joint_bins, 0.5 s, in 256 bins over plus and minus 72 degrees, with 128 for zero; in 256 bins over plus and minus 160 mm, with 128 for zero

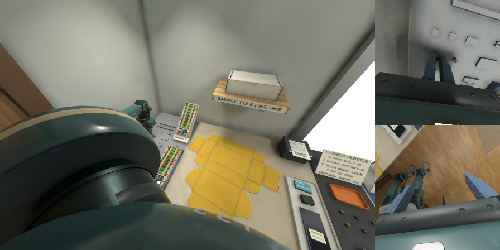R joints 30 106 -6 123 -64 102 -150, 284 -395 400, 0 0 -100, 0 -100 0, 110. L joints -2 60 8 58 -119 79 -6, 305 669 25, 0 0 -100, 43 -90 0, 10. Torso joints 478. Base. Head 47 41. Camera 87 61 612, 51 55 -66, 73 -68 0

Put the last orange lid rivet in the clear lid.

128 128 128 128 128 128 128 255 112 132 139 152 132 136 144 14 128 128 128 128 128 128
